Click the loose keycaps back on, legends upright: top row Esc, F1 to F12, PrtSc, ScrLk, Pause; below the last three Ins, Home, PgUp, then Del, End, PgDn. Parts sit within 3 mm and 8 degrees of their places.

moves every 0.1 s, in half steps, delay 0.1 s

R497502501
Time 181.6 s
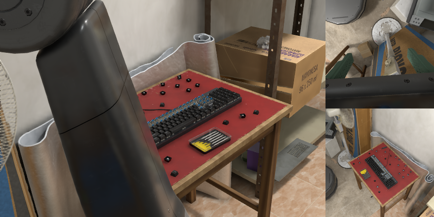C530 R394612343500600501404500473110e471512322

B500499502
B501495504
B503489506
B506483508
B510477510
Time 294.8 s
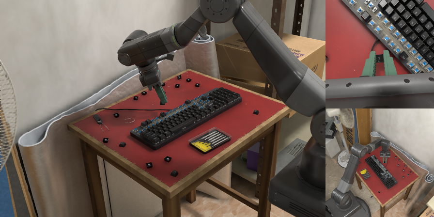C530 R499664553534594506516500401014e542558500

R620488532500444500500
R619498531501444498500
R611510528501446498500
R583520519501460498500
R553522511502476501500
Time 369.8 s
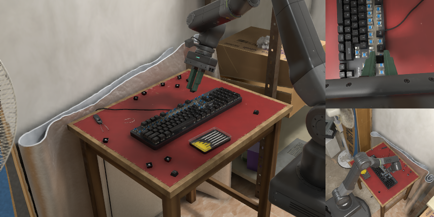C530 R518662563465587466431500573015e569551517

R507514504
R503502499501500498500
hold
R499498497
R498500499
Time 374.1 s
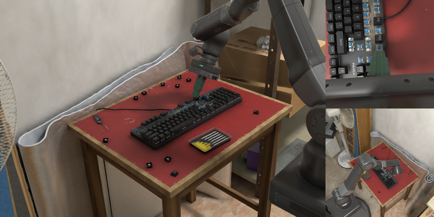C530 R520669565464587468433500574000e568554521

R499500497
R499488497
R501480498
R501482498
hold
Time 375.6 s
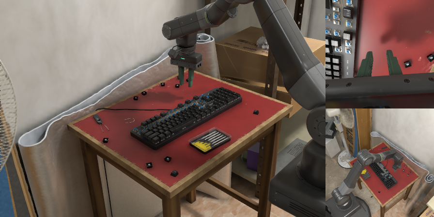C530 R512666587504600507412500548027e553559517

R474512576554468476500
R474516572552468479500
R478518558544474484500
R483518539533482491500
R493510522518490498500
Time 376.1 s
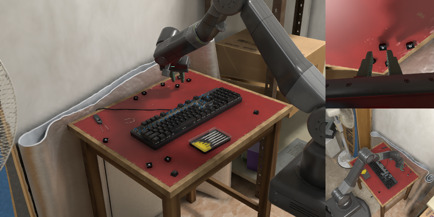C530 R505670604513586549403501525027e545566517

hold
R503498499
hold
hold
hold
R501510498
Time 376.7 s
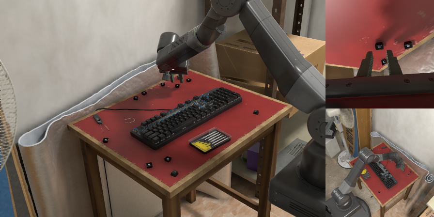C530 R505671604512585551403500523027e545566518

R501522498500498500500
R500526500
R501522498
R501512498
hold
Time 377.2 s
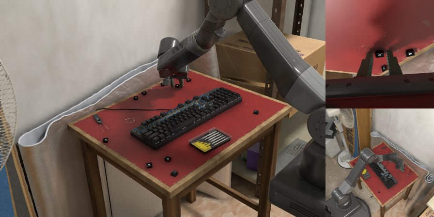C530 R505676604512585551403500523027e543569519

hold
hold
R501498498500500500488
hold
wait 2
R501496498497502501500
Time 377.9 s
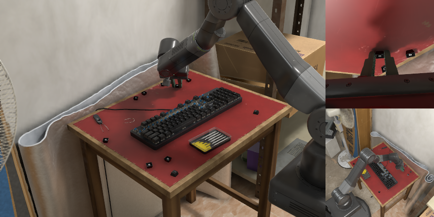C530 R505676604512585551403500523018e543569519

R502490494489504502500
R503488488474508507500
R506488480455514513500
R504490472442516519500
R502492468437516523500
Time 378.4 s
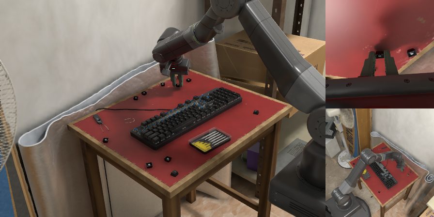C530 R506674600507597523405500532018e546569522

R502496468436518525500
R504498469437518526500
R507498468438518528500
R507498468438518531500
R505502470444516530500
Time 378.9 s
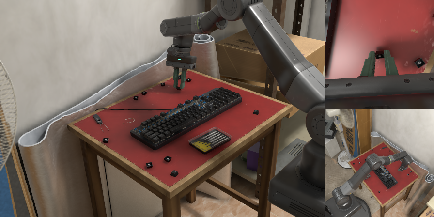C530 R507674593485595473411499546018e552574533

R505508474450514529500
R505510482461512522500
R505510489479508510500
R502506494493502503500
R501504496499500502500
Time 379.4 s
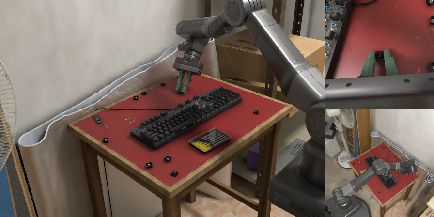C530 R507676588465577446416500554018e558583544

hold
hold
R501502498501500498509
hold
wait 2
R501500498500500500500
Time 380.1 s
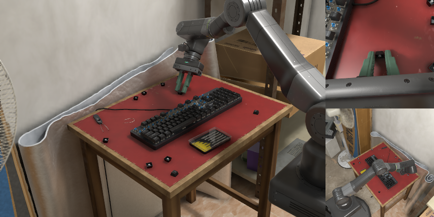C530 R507676588465577446416500554027e558583544

hold
R501496498508500496500
R501494498520500487500
R499492497534500477500
R499494494548500467500
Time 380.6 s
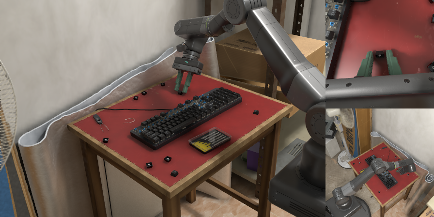C530 R508675588472586457416500554027e557578539

R501494496560500461500
R501494498563498460500
R501496498563498460500
R501498498563500460500
R499500497563500460500
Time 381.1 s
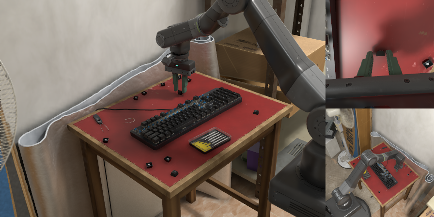C530 R508674588507599510416500554027e548565519

R501504498563498460500
R499506497554498466500
R498508499540498476500
R500506500523500487500
R503502499511500495500
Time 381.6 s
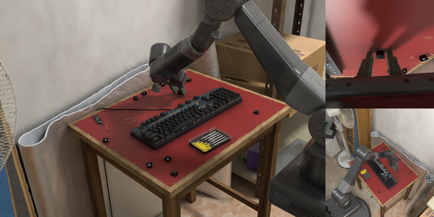C530 R507676588530582548415500553027e539568511

hold
hold
hold
R500500500500500500489
hold
hold
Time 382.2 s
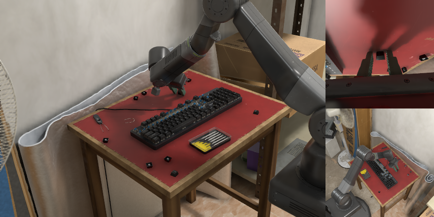C530 R507676588530581550415500553027e538568511

R503498499
hold
hold
R501496498496500502500
R501490498488500507500
R503486499473500516500
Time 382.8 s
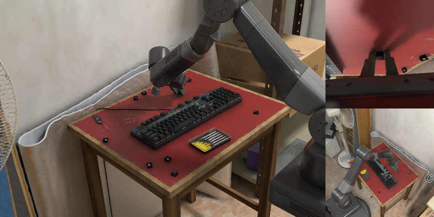C530 R507676588530582549415500553018e539568511

R504488501456500526500
R502490501446502534500
R500494500441500538500
R498496499440500539500
R500498500439500538500
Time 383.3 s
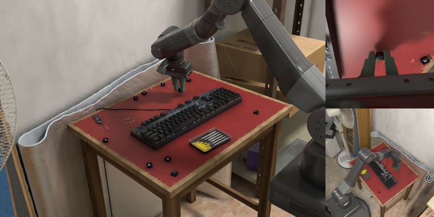C530 R507674588508599512415501553018e548565518

R500498500439500538500
R500500500439500538500
R501502498441500538500
R501506498442500536500
R503508499455500528500
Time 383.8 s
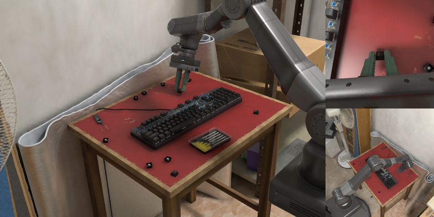C530 R507674588474588459415500553018e556576538

R504510498473500516500
R501506496487500508500
R501504496
hold
hold
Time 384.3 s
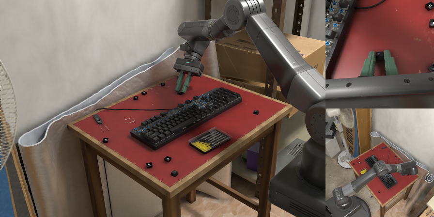C530 R507676588462571440415499553018e559587547

hold
R501500498500500500509
hold
hold
hold
hold
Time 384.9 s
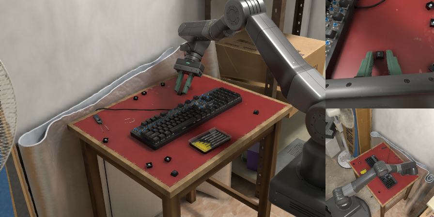C530 R507676588462571440415499553027e559587547

hold
R497498493514502490500
R494498491527504482500
R492496487530506479500
R497498491529506481500
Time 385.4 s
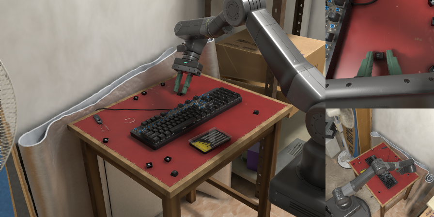C530 R506676587469582453417500555027e557579541

R497498493520504487500
R499498497
hold
hold
R501498498500500500487
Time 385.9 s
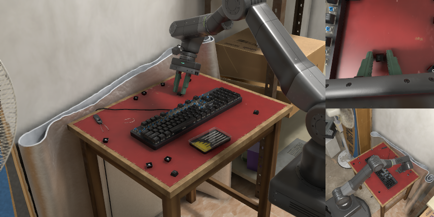C530 R506676587473588461418500557027e556575537

hold
hold
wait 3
R499496497
R499492497500500500497
R499486497500498500500
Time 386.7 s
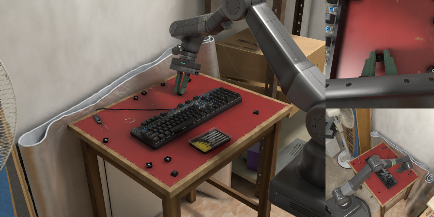C530 R506676586473588461418500557016e556575537

R500480493500486500500
R501478484500470500500
R498478474500450500500
R497478469500436500500
R496482466500430500500
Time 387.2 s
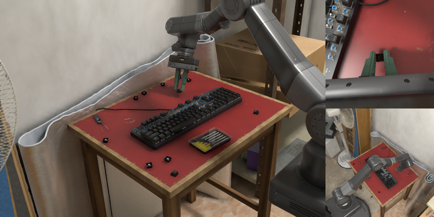C530 R506671583485588455405500532016e552577535

R499484466500428500500
R499486466500428500500
R499486466500428500500
R499488466500428500500
R499490466500430500500
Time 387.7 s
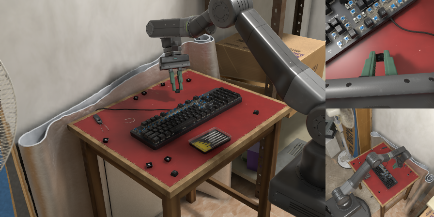C530 R505667574516588455406500466016e542578528

R499490466501430498500
R499490466502428501500
R499492466502428501500
R498492467500430500500
R498494467500430500500
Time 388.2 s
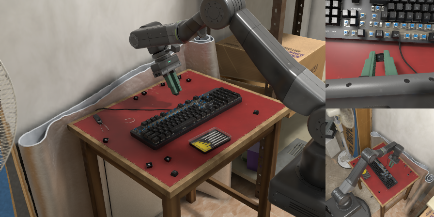C530 R504665565540588474446500416016e536574516

R499494468500428500500
R500496467500428500500
R499496466502430501500
R499498466502430501500
R499498468502428501500
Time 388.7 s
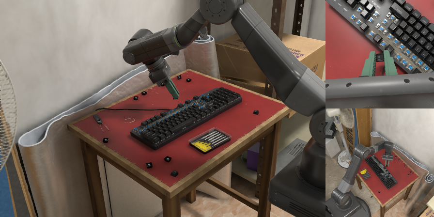C530 R503664557547588504509500400016e537564501

R499502468500430500500
R499506468500434500500
R499512476500446500500
R499512483500464500500
R501508491500482500500
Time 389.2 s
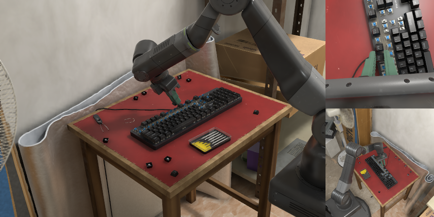C530 R503666549538588530563500422016e540557491

hold
hold
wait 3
R503498502
hold
hold
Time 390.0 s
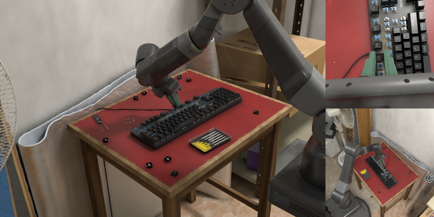C530 R503666549536588531566500425016e540556491

hold
R500502500501502503500
R500506500
R500510500500502500500
R502512501
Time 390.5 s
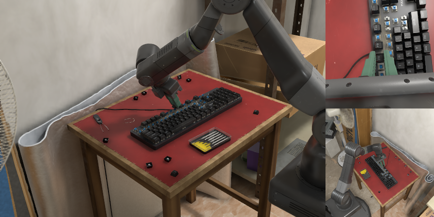C530 R503668549536588531565500424016e540557491

R502510501500502500500
R503506499
hold
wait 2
R502498501500500500504
hold
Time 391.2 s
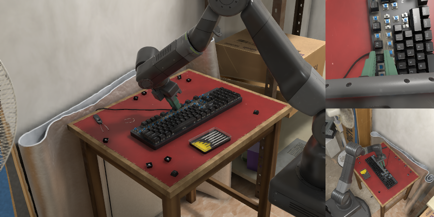C530 R502670549536588531565500424016e539558492

R503496499
R504492501
R504488501
R503486502
R502490501
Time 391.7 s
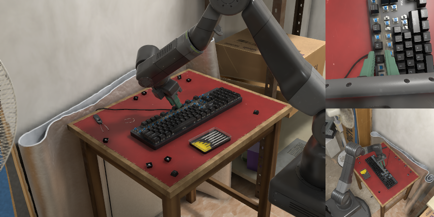C530 R503668549536588531565500424020e540557492

hold
hold
R503498499500500500481
hold
hold
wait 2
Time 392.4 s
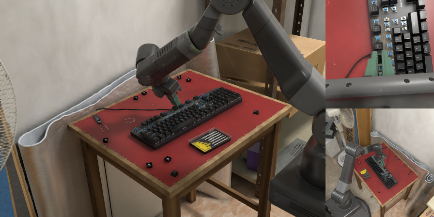C530 R503667549536588531565500424000e540557492

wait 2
R500502500
R501508498
R503516499
R503520499
R503520499
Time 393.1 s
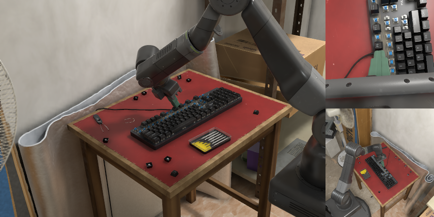C530 R503669549536588531565500424000e539558492

R503522499
R503512499
R503502499
R503490499
R503482499
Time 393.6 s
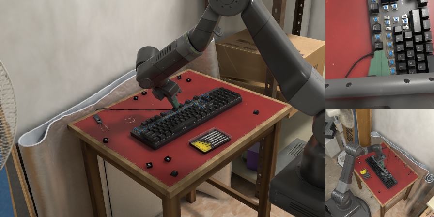C530 R503669549537588531565500424000e539558492

R503482499
hold
hold
hold
R487494513493510510527
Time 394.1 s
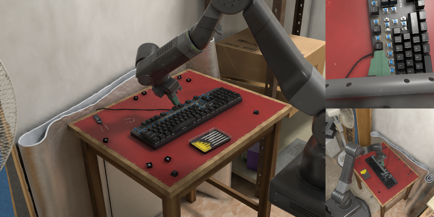C530 R503667549536588531565500424000e540557492

R468490527486520522500
R451492542478530533500
R437494552474538543500
R431498560474542550500
R429500561476542554500
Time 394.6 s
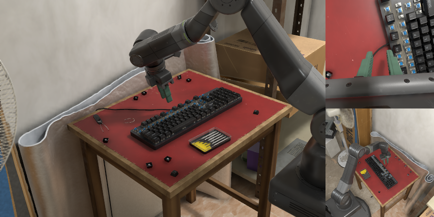C530 R491665559516598508543500410027e541561504

R430504559482542556500
R430506559488544557500
R431512557493544558500
R432514556496542557500
R443516546498534547500
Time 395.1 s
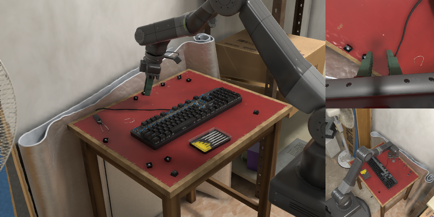C530 R472668575466594499505501400027e544565515

R461516534501526534500
R480510516502514518500
hold
hold
hold
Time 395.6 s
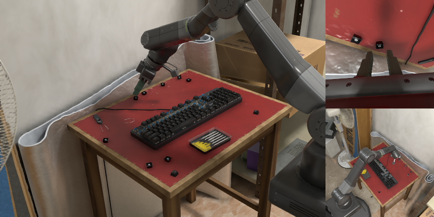C530 R464671581447585506489500401027e544567518

hold
hold
R499500497
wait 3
R503510499500504500500
R504522498
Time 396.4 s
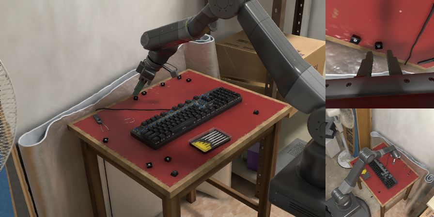C530 R464671581447585506490500401027e544568518

R504526498500504500500
R503520499500504500500
R503510499
hold
hold
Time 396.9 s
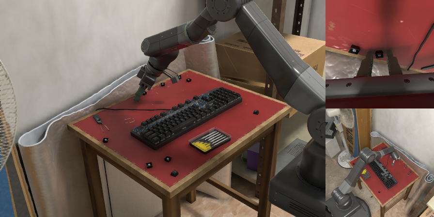C530 R465676581448585507486500401027e542569518

hold
R501498498500502500488
hold
hold
hold
